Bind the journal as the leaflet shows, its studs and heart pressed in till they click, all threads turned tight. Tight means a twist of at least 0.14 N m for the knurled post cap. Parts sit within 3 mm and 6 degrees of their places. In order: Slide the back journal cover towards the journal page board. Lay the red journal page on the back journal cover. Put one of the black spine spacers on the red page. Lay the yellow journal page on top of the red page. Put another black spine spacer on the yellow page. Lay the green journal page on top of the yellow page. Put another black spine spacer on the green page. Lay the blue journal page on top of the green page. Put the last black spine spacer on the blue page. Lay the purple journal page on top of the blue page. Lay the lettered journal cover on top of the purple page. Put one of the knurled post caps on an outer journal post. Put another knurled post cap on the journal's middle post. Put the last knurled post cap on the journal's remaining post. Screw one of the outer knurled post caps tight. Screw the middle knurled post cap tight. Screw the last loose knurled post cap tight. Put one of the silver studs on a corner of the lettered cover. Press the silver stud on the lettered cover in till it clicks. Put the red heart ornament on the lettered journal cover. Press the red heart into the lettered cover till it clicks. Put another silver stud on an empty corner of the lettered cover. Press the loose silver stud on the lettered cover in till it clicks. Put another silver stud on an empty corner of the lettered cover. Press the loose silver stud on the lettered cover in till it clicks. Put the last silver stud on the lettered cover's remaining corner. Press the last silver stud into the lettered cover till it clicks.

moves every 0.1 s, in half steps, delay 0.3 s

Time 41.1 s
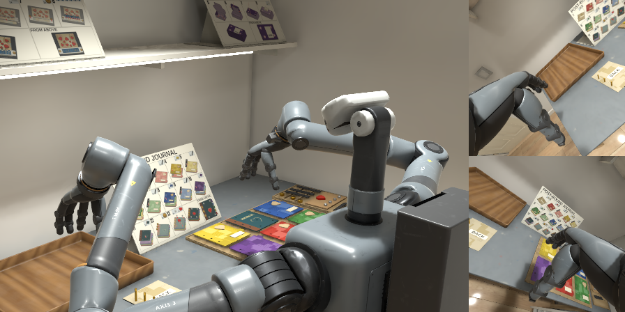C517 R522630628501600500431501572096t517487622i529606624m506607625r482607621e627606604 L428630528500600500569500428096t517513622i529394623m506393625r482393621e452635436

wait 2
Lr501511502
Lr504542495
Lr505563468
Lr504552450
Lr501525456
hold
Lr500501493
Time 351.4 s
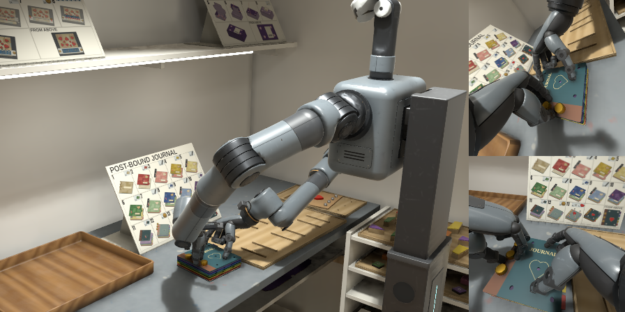C517 R491696652465586463433504574054t519498623i528594625m506544574r487541565e590634710 L479694637500600505501505400018t515470624i525437624m506435625r487460566e505594549

L496516495498622497500t503474489i499511496m500511495
L498514497498620497500t501478491i499508498m500511496r500500497
L497512500497586500500m500512496r500500497
L500510500497538500500i500504499m500510497
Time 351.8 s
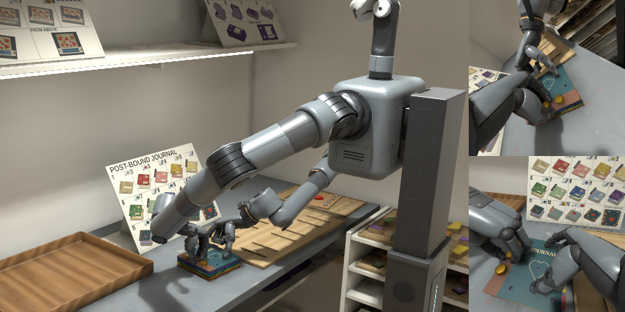C517 R491696652465586464433504574055t519497623i528593625m506544574r487541565e590634710 L478695636504600505427506432008t519463622i525441623m506436623r487459564e499601563

Lt498481492i500503499m500509497r500500497
L500512497499504498500t497483493i500502499m500507497
Lt496485494i500501500m500506498r500499497
Lt496486495i500500501
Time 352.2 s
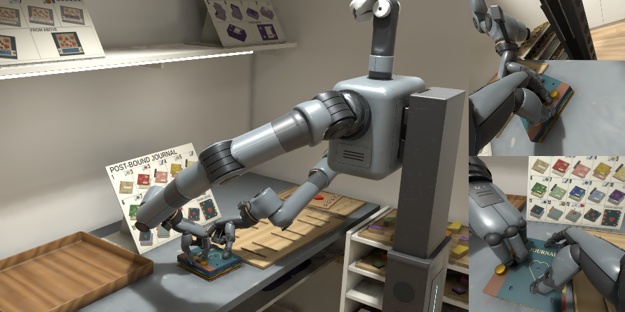C517 R491696652464586464433504574055t519497623i528593625m506544574r487541565e590634710 L478695636505600502407505463007t520464623i525442623m506437623r487459561e495602573

Lt496488495i500500501m500505498
L503510498498468501500t499494498i500500499m500503499
L503510498498418501500t501500500i500499500m500500499r500501501
L502510499500390500500t502500500i500498500m500499500
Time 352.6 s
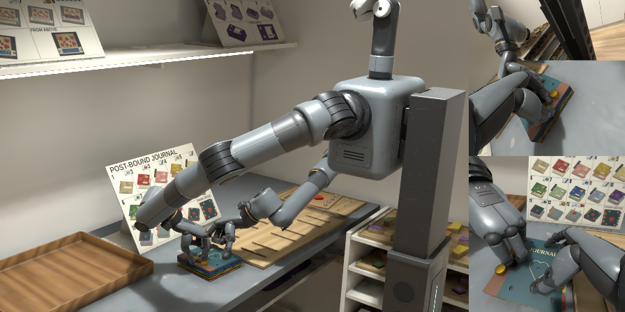C517 R491696652465586463433504574055t519497623i528593625m506544574r487541565e590634710 L478695636505600502407506464008t519464623i525442623m506436623r487458558e495602573

L502508499500382500500t499503501i501494503m500497502r500501506
L500510500498380501500t498500500r500500508
L499512498498382501500t500489497i500501500m500505499r500500505
L498514497500450500500t503476491i499507497m500510496r500499499
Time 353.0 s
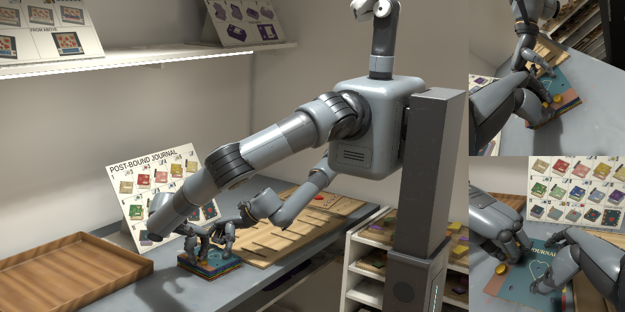C517 R491696652465586464433504574055t519497623i528594625m506544574r487541565e590634710 L478695636503600504444505417011t518466623i525442622m506434623r487459559e500600560

L495516496502544499500t506472488i499509496m500512495r500500497
L493516498502602499500t507474490i499509497m500511496r500500497
L496514498500618500500t506477491i499508498r500500497
L496514498499620498500t504479492e456524601
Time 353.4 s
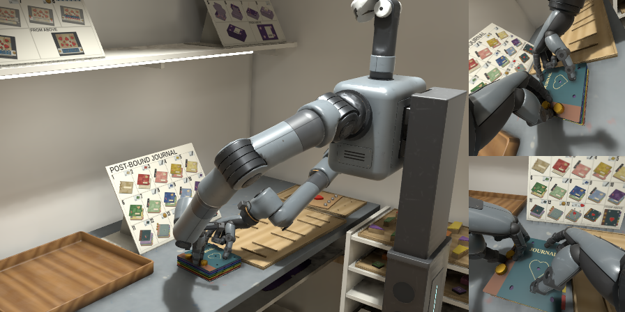C517 R491696652465586463433504574054t519498623i528594625m506544574r487541565e590634710 L479695637501600505484505401011t513465623i525440623m506435623r487459563e505597549

L499514498498622497500t502481493i499507498m500507498r500500498
L500512500497622500500t501491497i500503499m500503499r500500501
L502512499497620500500t500499500i500499500m500499500
L502510499497550500500t499500499i500498500m500498500
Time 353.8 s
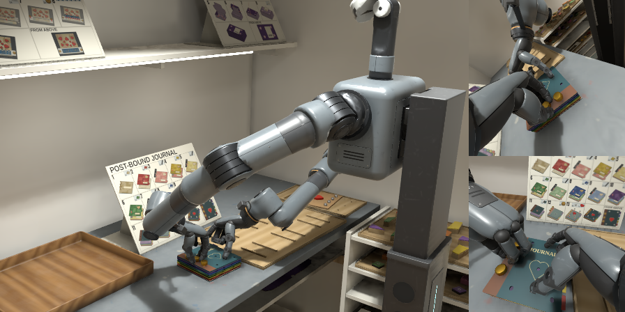C517 R491696652465586464433504574055t519497623i528593625m506544574r487541565e590634710 L477695636505600504414506449010t516465623i525440623m506436623r487459560e497602569

L505508494497458500500t495499499i500497500m500497500
R500516500 L506508491500402500500t495500499i500496501m500497500
R500516500 L503508490501384502500t497501499i501493501m500495500
L502510496500382503500i501493501m500495501
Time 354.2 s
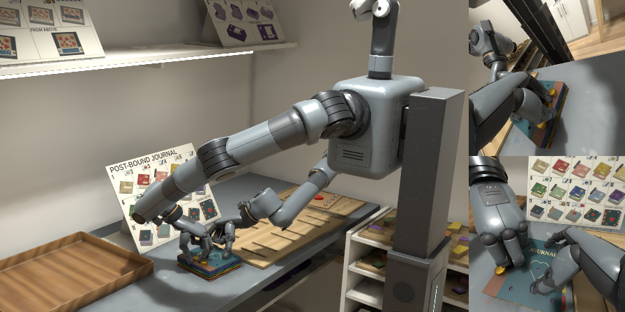C517 R491696653464586463433504574055t519496623i528593625m506544574r487541565e590634710 L478695637505600500403505478014t518468623i525441622m506435623r487459561e494602577

R500516503 L501512502498380501500t501501501i501492503m500496502r500501505
L500512503500380500500t501499501i500497503m500504502
L497514500501384502500m500508502
L498516497501450502500i500500501
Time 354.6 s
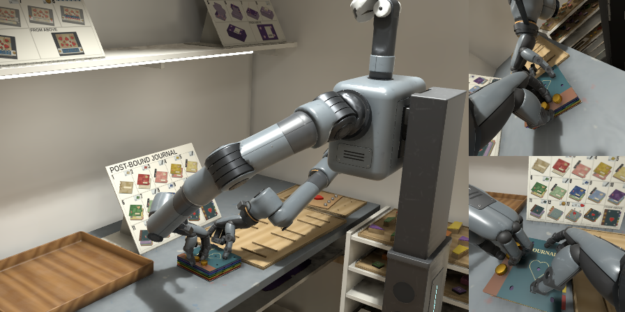C517 R491696652465586463433504574055t519498623i528594625m506544574r487541565e590634710 L479695636502600504454504411018t516469623i525438622m506431623r487460562e502599555

R498516504 L496516495500544500500i500498500m500499500
L496518495499602498500t503483495i500505498m500504497r500499499
L496516495498620497500t504473489i499512496m500509495r500500497
L496516495499620498500t504471487i499514496m500512495
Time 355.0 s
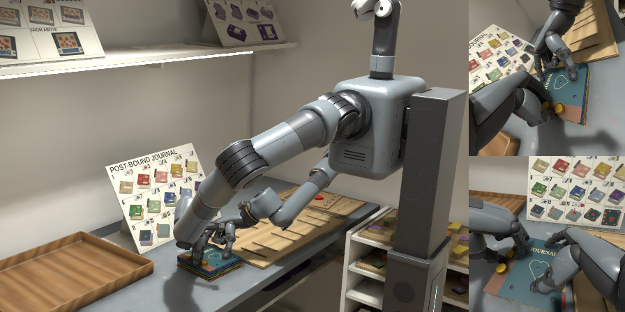C517 R491696652465586463433504574054t519498623i528594625m506544574r487541565e590634710 L478694637500600506484506401016t516469624i525437624m506436624r487460566e505597549

L499514498499620498500t502476490i499511497m500511496r500500498
L498512501497622500500t500490497i500503499m500505498r500499500
L497510502497620500500t498502500i500495501m500499500r500500502
L500508500499552498500t496503500i501492501r500500502
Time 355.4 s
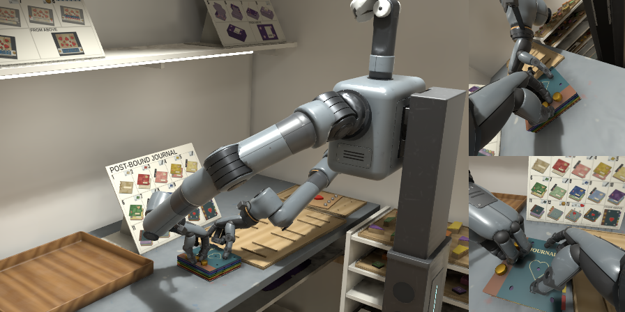C517 R491696652465586464433504574055t519497623i528594625m506544574r487541565e590634710 L478695636504600504420506440007t519463622i524443622m506436623r487460564e499602562

L503508498499456498500t495503500i501491502m500497500
L506508498498400501500t497503500i501491502m500497500e520492410
L506508498500384503500t498503500i501489502m500497500
L503510500500382503500i501489502m500497501
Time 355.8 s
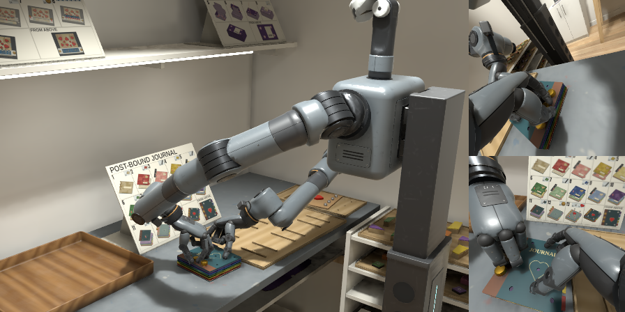C517 R491696652464586464433504574055t519496623i528593625m506544574r487541565e590634710 L477695636506600501403506478010t519466622i524446621m506434623r487460565e495603577

L500512500501382502500t499502501i501491503m500496502r500500502
L500512500501380502500t499499501i500496503m500503502
L499514498498382501500m500507502r500500501
L498516497500450500500i500499502
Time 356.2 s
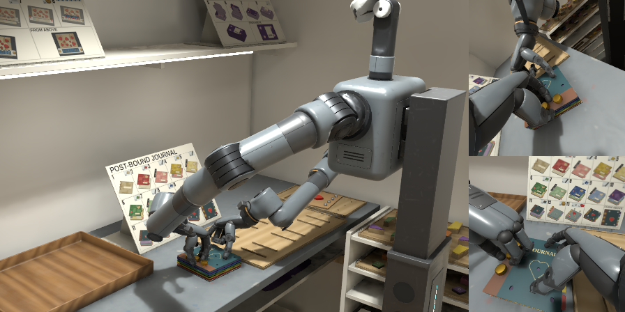C517 R491696652465586463433504574055t519497623i528594625m506544574r487541565e590634710 L479695636503600504453505412018t517469623i525437622m506432622r487460566e502599555

L496518495500544500500t502497500i500497501m500499501
L496518495499602498500t504483494i500505498m500504497r500500498
L498518494499618498500t504472489i499511496m500509495r500500497
L498516494499622498500t503472488i499513496m500511495
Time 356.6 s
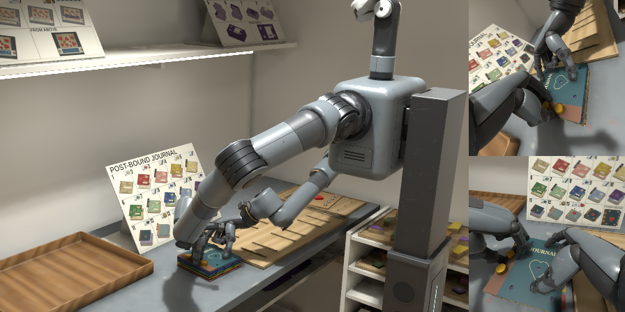C517 R491696652465586463433504574054t519498623i528594625m506544574r487541565e590634710 L478694637500600506493506400017t516469624i525437624m506435625r487460567e506595548

R498516501 L499514496497622500500t502475489r500500498
L500514497496622498500t501489496i500504499m500505498r500500499
L502512499496618498500t500501500i500498501m500499500r500500501
L502510499497552500500t499502500i500495501r500500502
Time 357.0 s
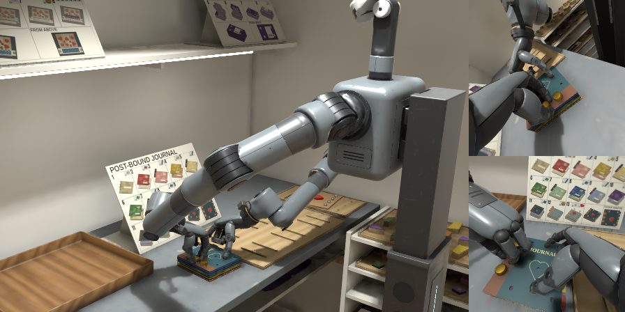C517 R491696652465586464433504574055t519497623i528594625m506544574r487541565e590635710 L478695636504600505420506440009t518463622i525440623m506436623r487460564e499602562

L504510492497458500500t495501500i501494501m500497501
L504510489498402501500t496501500i501493501m500496501
L504508492501384502500t498501499i501492501
L502510496500382503500i501493501
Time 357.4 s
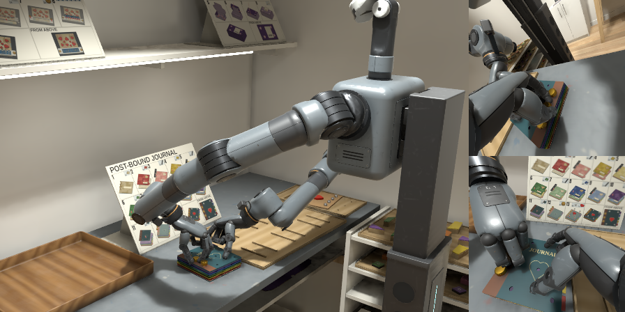C517 R491696652464586463433504574055t519497623i528593625m506544574r487541565e590635710 L478695637505600501403505478012t520467623i525441622m506435623r487460565e495603577

R498516504 L498512501498382501500t498502501i501493503m500497502r500500501e540474407
L498514501498382501500t498500501i500498502
L497516500498384501500i500499502m500497502
L498518497501450502500i500501501m500498501r500500501
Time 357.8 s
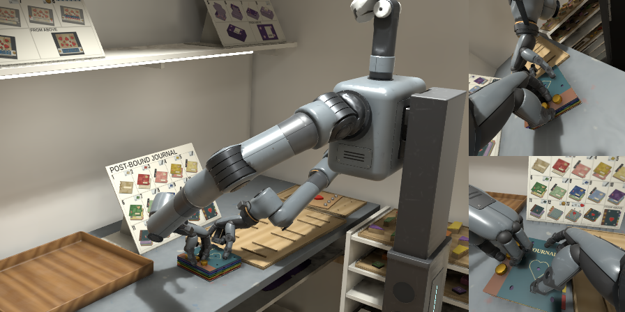C517 R491696652465586463433504574055t519498623i528594625m506544574r487541565e590634710 L479695636502600504454505411018t518468622i525435623m506433623r487460565e503599555

L496518495500544500500t502500500i500497501m500499501
L495518496499602498500t503485495i500504499m500507498r500500499
L496518495499620498500t504472489i499511496m500513495r500500497
L498516494499622498500t505466483i499517494m500516493
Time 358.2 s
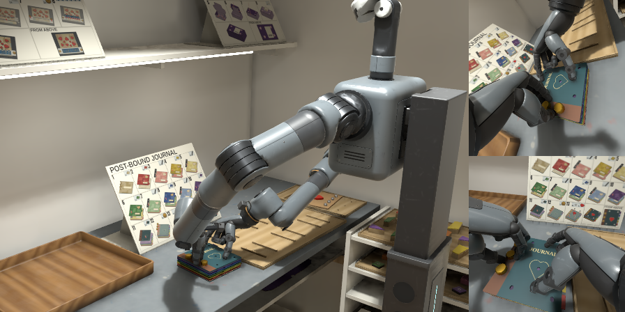C517 R491696652465586463433504574054t519498623i528594625m506544574r487541565e590634710 L478694637500600505484505401019t516468623i525436624m506431624r487460567e506597549

R500516503 L498516497497620500500t504469484i499514495r500500497
L498512501496586498500t502471485i499510497m500515494r500500497
L501512502496538498500t502472486m500514495r500500497
Lt500474487m500512496r500500497
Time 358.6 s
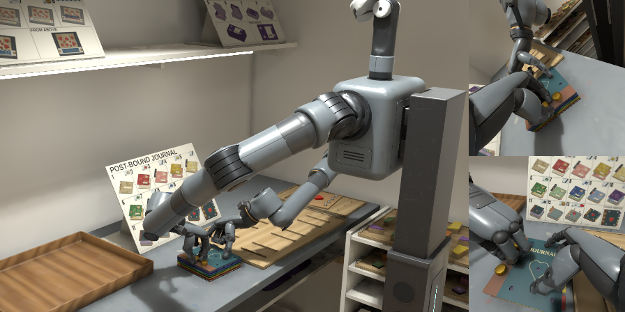C517 R491696652465586464433504574055t519497623i528594625m506544574r487541565e590635710 L478695636504600504420506440007t519462621i525443622m506435623r487460564e499602562

L503512500500504500500t499476489i500504499m500511497r500500497
Lt499480491i500502499m500509497
Lt498484494i500501500m500507499r500499498
Lt499493497m500503499r500499500
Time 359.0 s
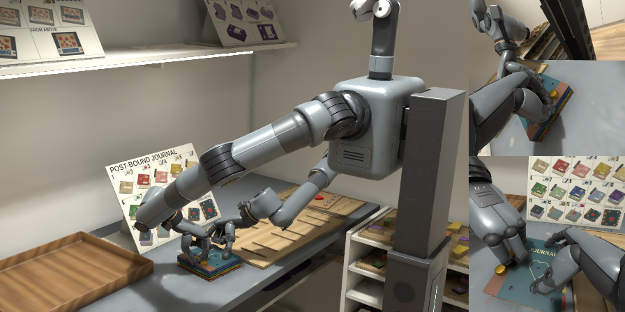C517 R491696652465586463433504574055t519497623i528594625m506544574r487541565e590635710 L477695636504600502407505463004t522461621i524446621m506435622r487460560e496603572

L502510499t500500499i500499500m500499500r500500501
L502510499500478497500t500501500
L502508499499444498500t500501500i500497500m500498500
L502508499498424501500t500502500i500496501m500497501
L500508500501418502500i500496501
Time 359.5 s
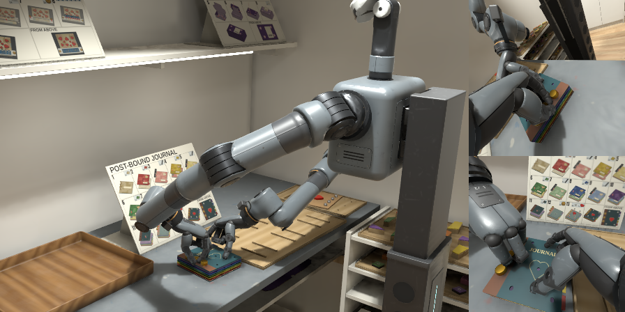C517 R491696652465586463433504574055t519497623i528594625m506544574r487541565e590635710 L478695636505600502410505458006t522463622i524446621m506435622r487459559e496603571

L500510500501416502500i500497501m500498501
L500512500500416500500t501501500i500498500
L497512500500440500500i500498500
Lt503500500i500498500m500499500
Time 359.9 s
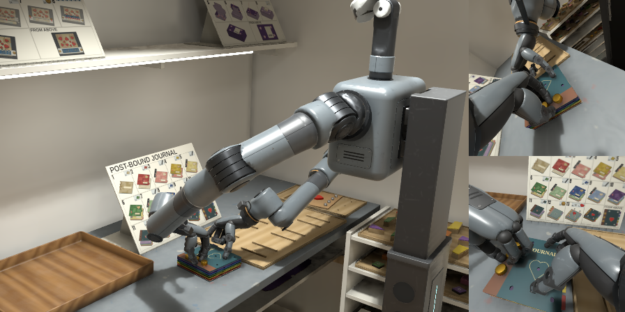C517 R491696652465586463433504574055t519497623i528594625m506544574r487541565e590634710 L479695636502600504449505414011t521464621i525443622m506432622r487459559e502600556

L497514500t503501501i500495502m500496502r500500503
Lt499502502i501494503m500498502r500500507
Lt499497500i500497502m500501501r500500504
L497514500t499491498i500500501m500504500r500500499
